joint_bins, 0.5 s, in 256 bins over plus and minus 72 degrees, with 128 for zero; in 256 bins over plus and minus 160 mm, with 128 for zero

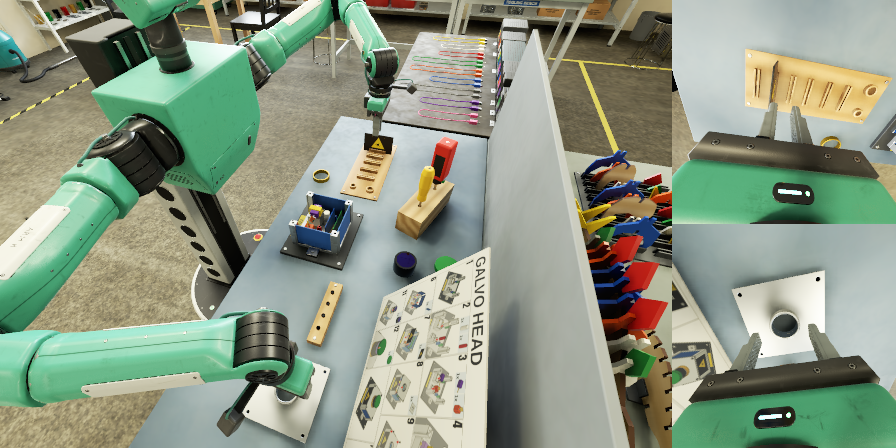R joints 102 77 -107 105 -89 84 -62, 516 -483 48, 0 1 -100, -100 0 0, 70. L joints 124 59 -125 121 -77 78 55, 483 296 108, 0 0 -100, 0 -100 0, 20. Torso joints 567. Base. Camera 669 -586 666, -24 61 -75, 94 33 -3

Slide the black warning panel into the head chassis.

128 128 128 128 128 128 128 162 125 133 130 127 124 130 124 46 128 128 128 128
